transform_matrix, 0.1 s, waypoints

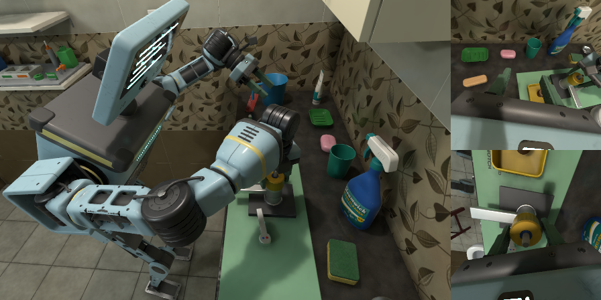R 570 -37 111, 0 1 -100, 87 49 0, 62. L 517 222 261, 77 -16 -61, -20 -98 0, 60. Base. Camera 572 -519 662, -21 72 -67, 97 22 -7
right matrix: -0.491 0.871 -0.003 0.570 0.871 0.491 0.005 -0.037 0.006 0.000 -1.000 0.111; gripper: 0.062
left matrix: 0.601 -0.202 0.773 0.517 -0.123 -0.979 -0.160 0.222 0.789 0.001 -0.614 0.261; gripper: 0.060
base: 0.000 0.000 0.000

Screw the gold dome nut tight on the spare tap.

right matrix: -0.921 0.390 -0.005 0.571 0.390 0.921 0.006 -0.037 0.007 0.003 -1.000 0.110
left matrix: 0.604 -0.193 0.773 0.517 -0.118 -0.981 -0.153 0.223 0.788 0.001 -0.615 0.260
